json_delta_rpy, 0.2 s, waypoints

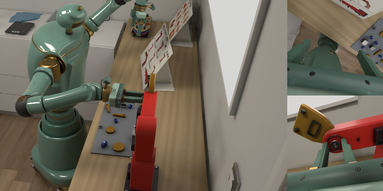R 614 -468 342, 99 12 0, 12 -99 0, 29. L 440 176 342, -14 -2 -99, 48 -88 -5, 110. Base. Camera 807 -1513 1128, -14 80 -59, 97 21 6

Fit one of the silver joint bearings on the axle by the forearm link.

{"right": {"position": {"x": -0.3, "y": -0.1, "z": 0.3}, "rotation": {"roll": 0.0, "pitch": -0.1, "yaw": -0.1}, "grip": 0.31}, "left": {"position": {"x": 0.1, "y": 0.0, "z": 0.0}}}
